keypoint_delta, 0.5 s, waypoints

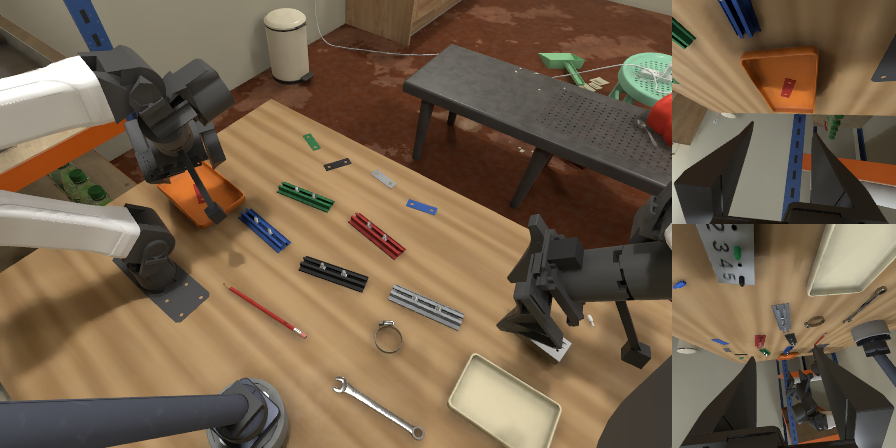R 233 476 240, -65 69 32, -43 2 -90, 75. L -262 472 492, -27 75 60, -90 2 -43, 75. Camera 583, -1 78 62, 100 1 0

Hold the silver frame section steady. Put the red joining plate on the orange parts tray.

done
